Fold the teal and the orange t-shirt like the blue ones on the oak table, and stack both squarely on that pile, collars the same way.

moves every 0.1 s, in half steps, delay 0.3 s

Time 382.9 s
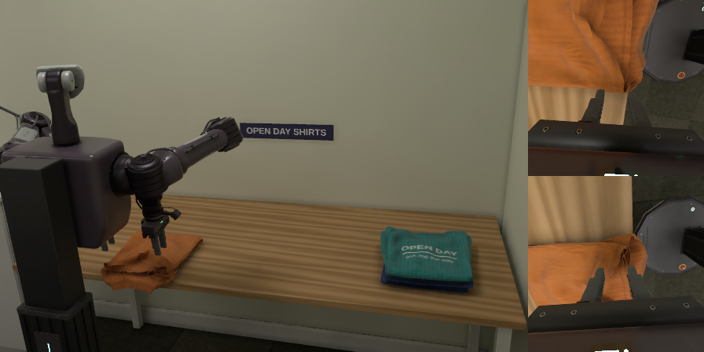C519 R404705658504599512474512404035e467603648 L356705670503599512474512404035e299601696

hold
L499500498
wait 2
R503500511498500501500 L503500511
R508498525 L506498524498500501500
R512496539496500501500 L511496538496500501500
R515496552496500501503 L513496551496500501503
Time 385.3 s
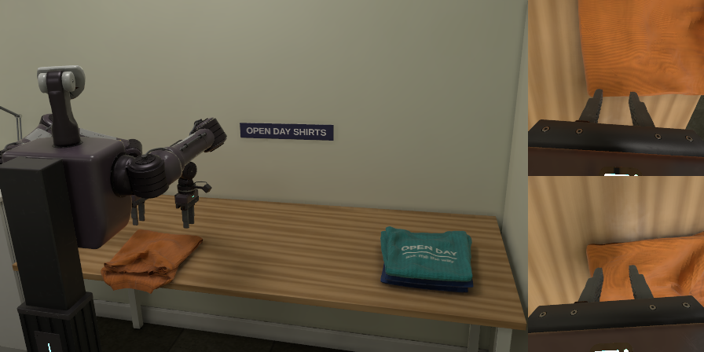C519 R421708715498600491474491404039e453605658 L370708726497600491473490404040e313604697

R505538514500500500500 L503538513500500500500
R501528502 L502528501e522536494
R499514498 L499514498e513528497
hold
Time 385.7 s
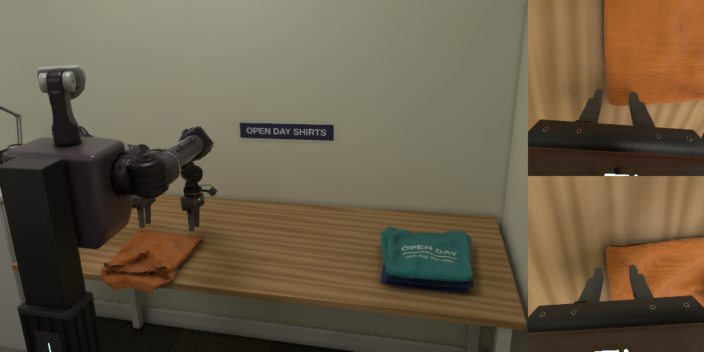C519 R424717724497599488474488404039e441613664 L373717736497599488473488404040e326612696

L497498497
R501498496
hold
hold
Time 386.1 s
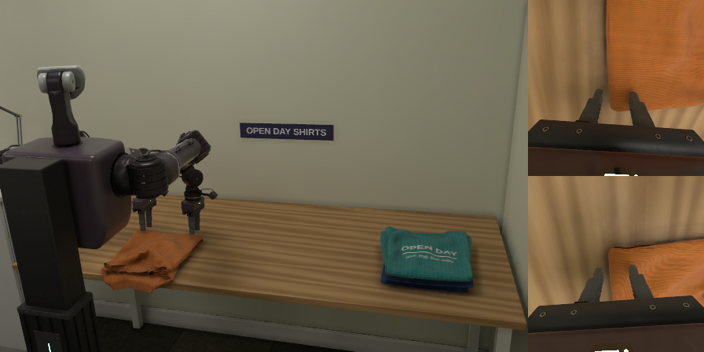C519 R423720724497599488474488404039e438617665 L373720736497599488473488404040e327617695

R500498494
L497496495
R502498494
hold
hold
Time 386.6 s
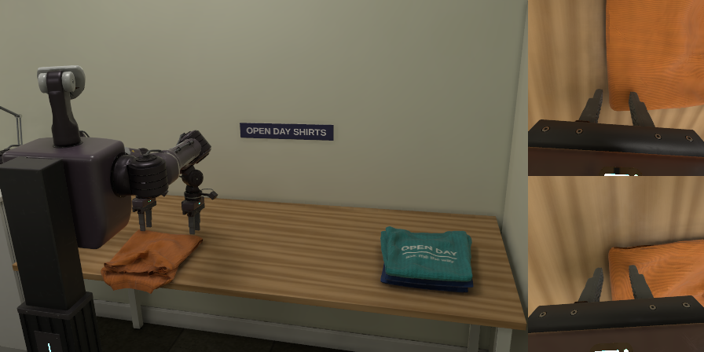C519 R423720724497599488474488404039e439616665 L373720736497599488473488404040e327616695

hold
R499502496 L499504498
R497508497 L497508495
R497514497 L495514495
R499518498 L495520495
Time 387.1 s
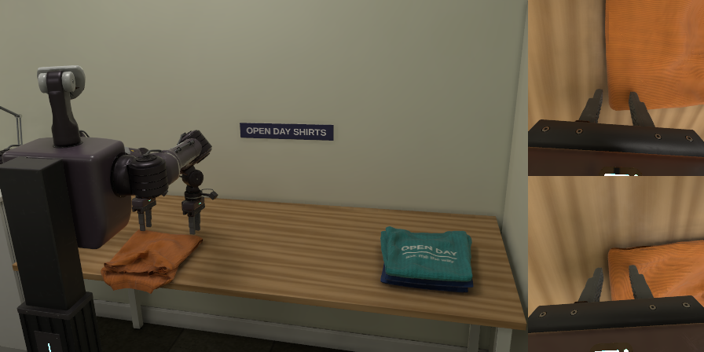C519 R424720724497599488474488404039e439616665 L373719736497599488473488404040e327616695

R499522498 L495524495
R497524497e479536503 L497524495
R497524497e480538499 L499522498
R500522494e482532499 L499520498
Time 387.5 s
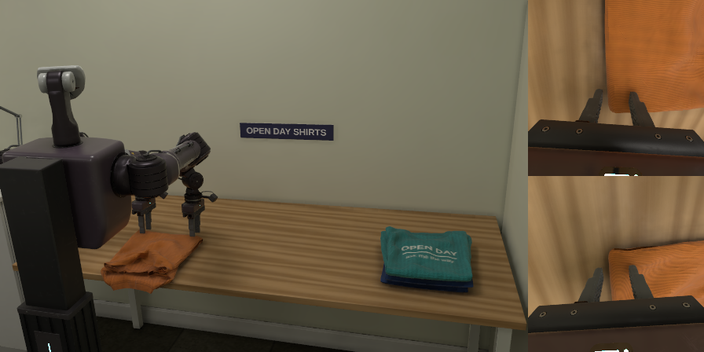C519 R423723724497599488474488404039e438619665 L372723736497599488473488404040e327618695

R501516496 L499516496
R501510496 L497512495
R499506496
hold
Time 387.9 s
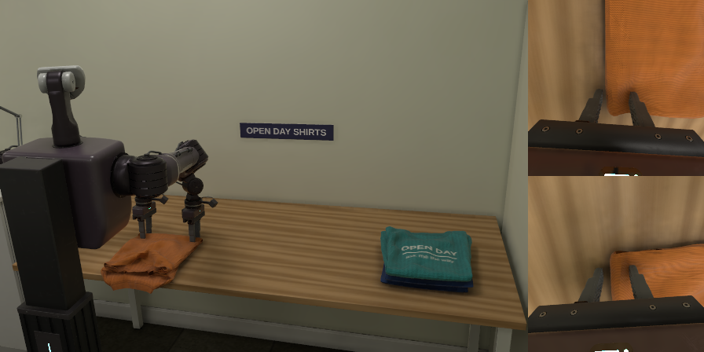C519 R423728724497599488474488404039e435625665 L372728735497599488473488404040e329622695

L499504498
hold
hold
L499502498
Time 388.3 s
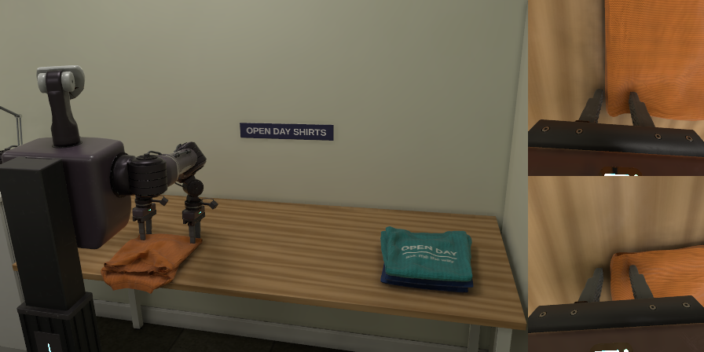C519 R423729724497599488474488404039e434626665 L372729735497599488473488404040e329623694

R499502496500500500496 L499502498500500500495
R500502494 L497502495
R500504492500500500491 L498504493502500501490
R498504491 L498502493
R498504491502502499494 L497504495501500498492
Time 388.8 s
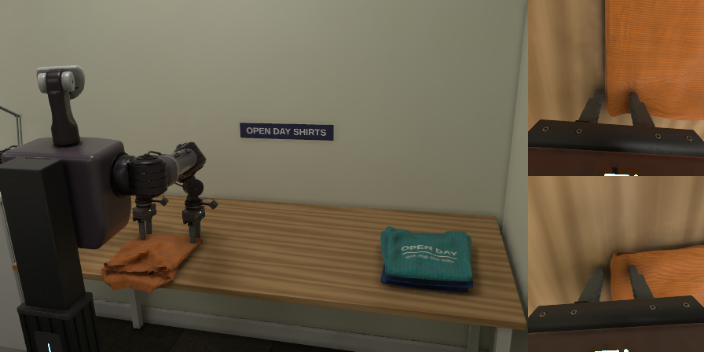C519 R423729724497599488474487404039e434626665 L372729735497599488473487404040e330623694

L498504493
R500504494500500500493 L498504493500500500495
R498504491
R500504492500500500494 L496504493502500501493
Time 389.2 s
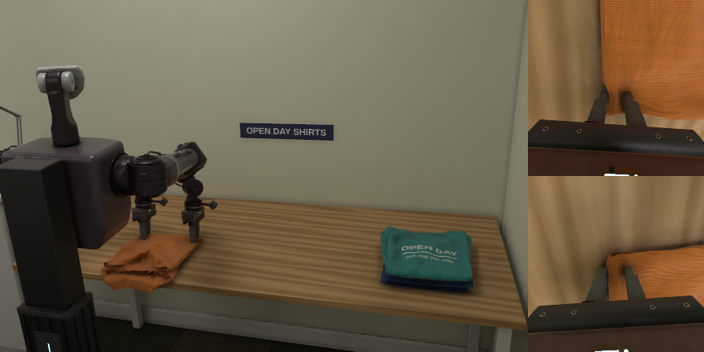C519 R423729723497599488473488404025e435626665 L372729734497599488473488404024e329623694

R500504492 L496504491
R498504491501500498494 L496506491500500500495
R499504489 L496506491
R499506489500500500494 L497506489500500500494
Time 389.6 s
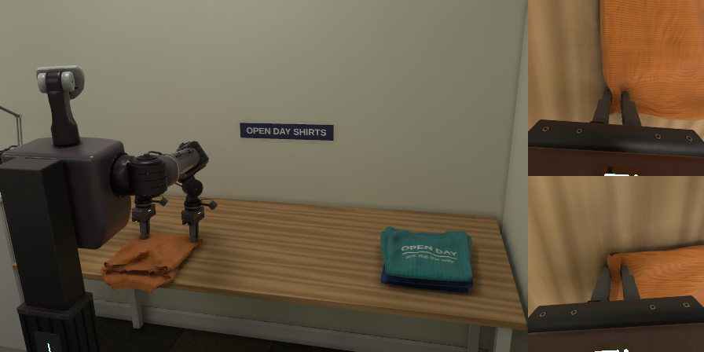C519 R423729723496599488473487404016e437625665 L372729734497599489473488404015e327622695

R499506489 L495506488500500500494
R499508489 L492508492
R497508489 L494506492
R497506489 L494506492
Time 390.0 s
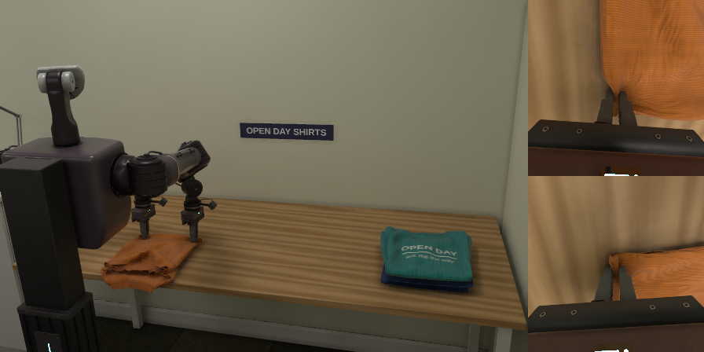C519 R422729722497599488473488404009e438625665 L372729733497599489473488404006e326622695

L494506492
hold
L493506494498500501500
hold
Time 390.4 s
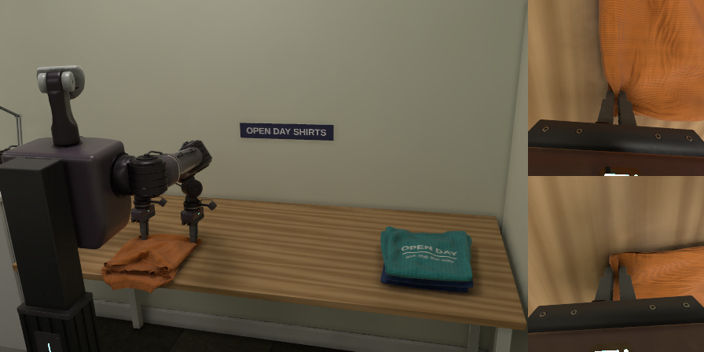C519 R422729721497599488473488404008e439624664 L372729732497599489473489404006e325621696

hold
R498498491 L495496495
R498486491 L495486495
R498472493 L495472495
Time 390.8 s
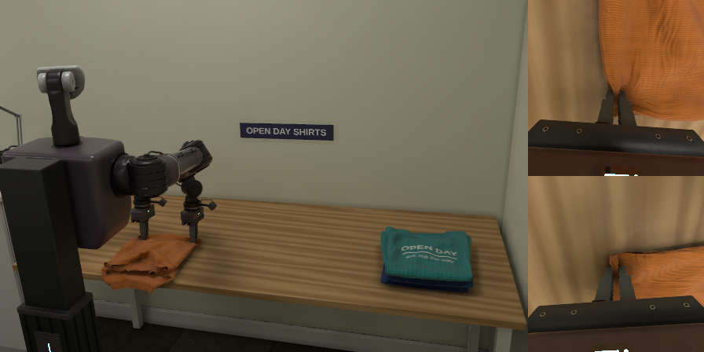C519 R422729721497599488473488404008e439624664 L371729732497599488473488404006e325622696

R500458494 L497458495502500501500
R500448492502500499500 L498448493
R498444491504500499500 L496444491502500499500
R498442491504500499500 L496444493504500499500
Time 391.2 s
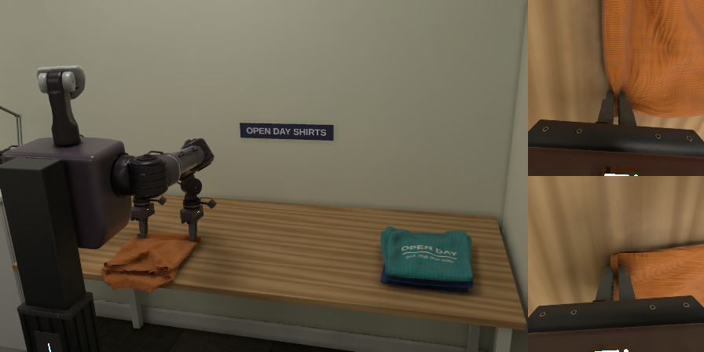C519 R422725720497599488474487404007e442620664 L371725732497599488473488404006e323617696

R498444491504500499500 L498446493504500499500
R498444491504500499500e515464492 L498446493504500499500
R498444491 L498446493
R498444491504500499500 L496446491504500499500
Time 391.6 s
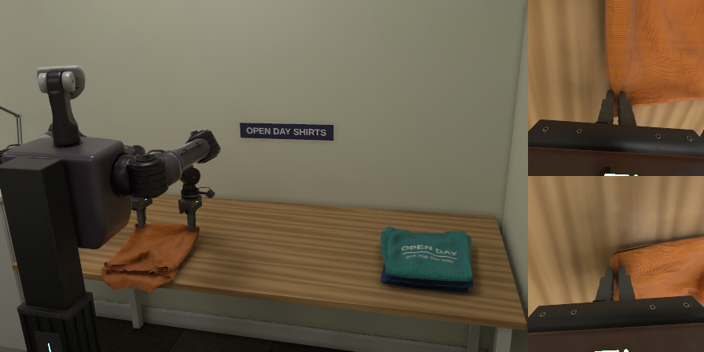C519 R422714719497600491474490404007e448614662 L371714731498600491473490404006e318611697

R498444491505500497500 L496446493506500500500
R498442491505500497500 L498446493506500500500
R498444491507500498500e507462488 L497446495505498497500
R498444491506500500500e504454486 L499446496505500497500
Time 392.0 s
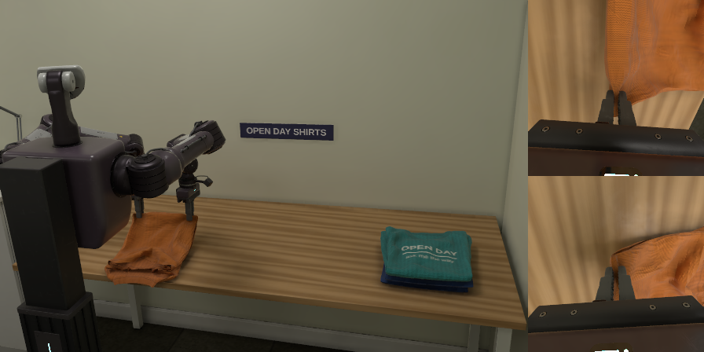C519 R421702718498600494474494404007e452606659 L370703730498600494473494404006e313604697

R498444491506500500500e501458488 L498446493506500500500
R498444491507500498500e499460487 L498446493506500500500e490466491
R498444491507500498500e497458487 L500446494507500498500e493458488
R498444493507500498500e498462485 L499444496507500498500e495462486
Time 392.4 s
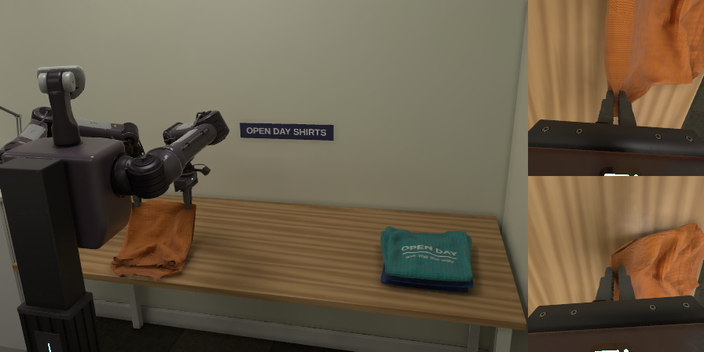C519 R421690717499600499474499404007e455597655 L370691729500600498473498404006e308597695

R498444493506500500500e497470487 L499444496506500500500e495468488
R498444493504500499500e496466484 L499446498506500500500e498466485
R499444496507500498500e490460483 L498446499507500498500e498460483
R499444496507500498500e492464483 L499444498507500498500e496464482
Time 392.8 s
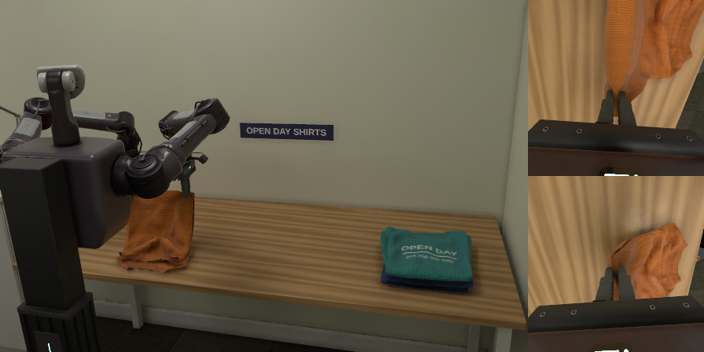C519 R421676715501600505474505404007e457586649 L370677728501600504473505404006e305587692

R499442496507500498500 L499442498507500498500e496472484
R498448493507500498500 L499450498504500499500e497478487
R499454496e493474488 L500456500504500499500e502476484
R501464498502502499500e489474489 L500464500504500499500e504474485
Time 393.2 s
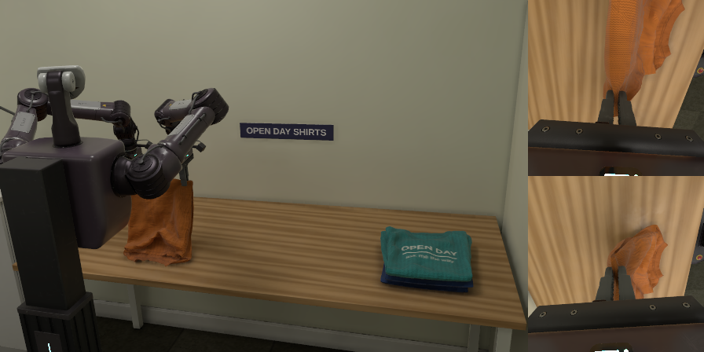C519 R421665715502600509474509404007e457579646 L370667728502600509473509404006e303580689

R499476498502500499500e490480491 L499474498504500499500e506480487
R499488496 L499486498e506490493
R499494498502500501500
hold
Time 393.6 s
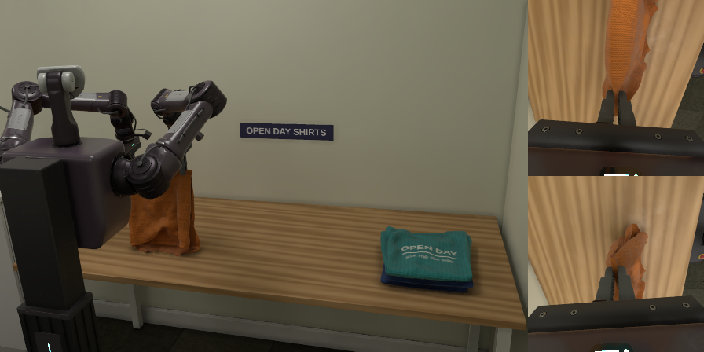C519 R421655714504599512473513405007e456573642 L370657728503599513473513405006e302574685

hold
hold
R499498496
hold
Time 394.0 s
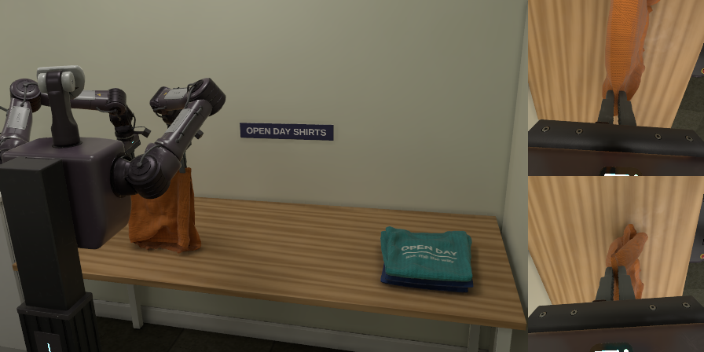C519 R420654714503599513474514405007e455572641 L370655728504599514473514405006e302572684

hold
R501490498e495494505 L499492498e505496503
R501478498e495480505 L499478498e505482503
R499464498e496468507 L499464498e505468503
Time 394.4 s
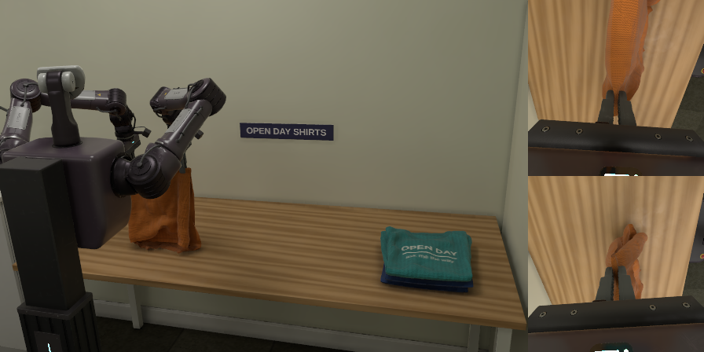C519 R420654714503599513474514405007e456572641 L370655728504599514473514405006e302572684

R499454496e495460505 L499452496e506460502
R499448496e495458505 L499448496e506458500
R499450496e495460505 L499450498e506458500
R499456498e494462507 L501456498e506460502
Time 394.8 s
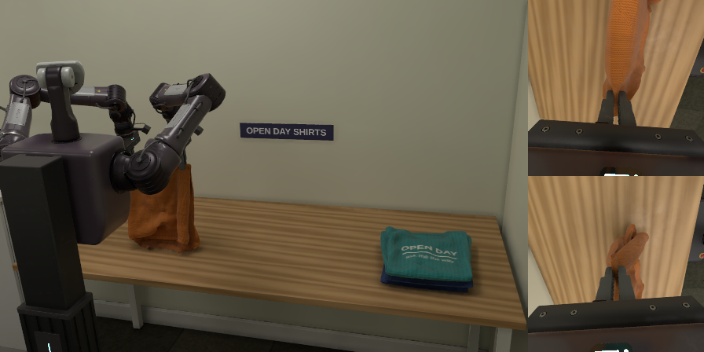C519 R420649714503599513474514405007e455567641 L370651728504599514473514405006e302568684

R501460498e494462507 L501460498e507464504
R501458498e495462505 L499458498e505462503
R499458498e496462507 L499460498e506462502
R499458498e496464507 L499460498e505462503
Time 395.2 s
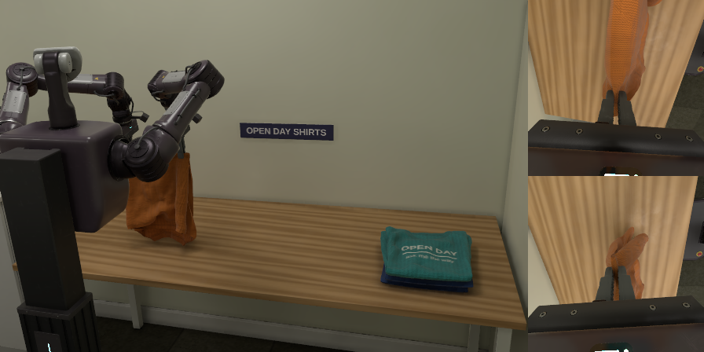C519 R420638714503599513473514405007e455558640 L370640728504599514473514405006e302558683

R499458496e496462507 L499458498e505462503
R499458496e497462505 L499456498e505462503
R499464498e496464507 L499464498e505464503
R499476498e497472510 L499476498e507472506
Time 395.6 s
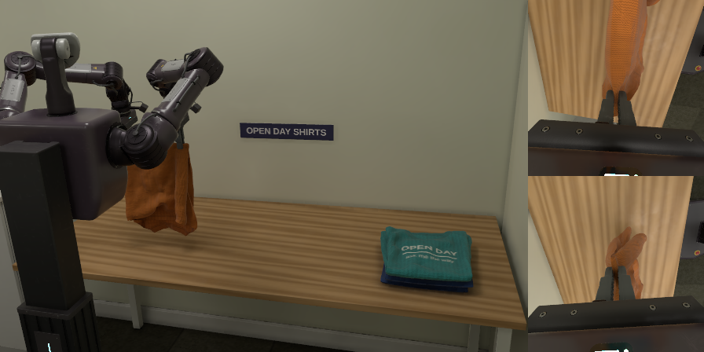C519 R420629714504599513474514405007e455548640 L370631728504599514473514405006e302549683

hold
R501496498
hold
hold
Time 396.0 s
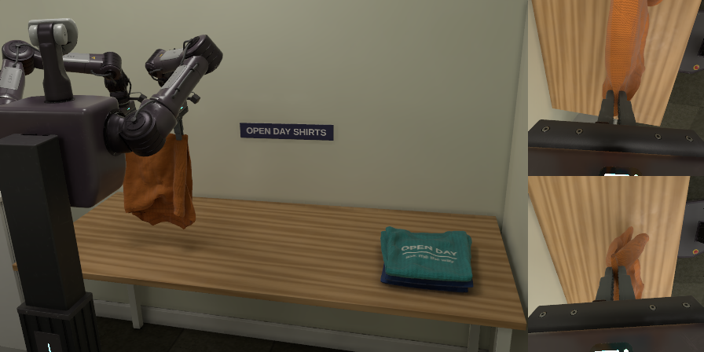C519 R420622714503599514474514405007e455540641 L370624728504599514473514405006e302541684

hold
R499498496 L499496496
hold
hold
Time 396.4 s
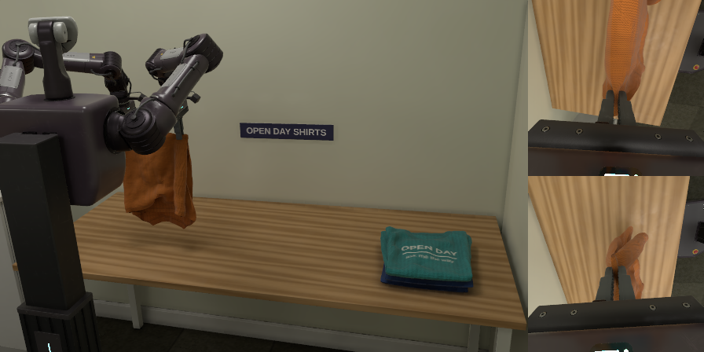C519 R420622715503599513474514405007e456540641 L370624729504599514473514405006e302541684

hold
hold
hold
hold
hold
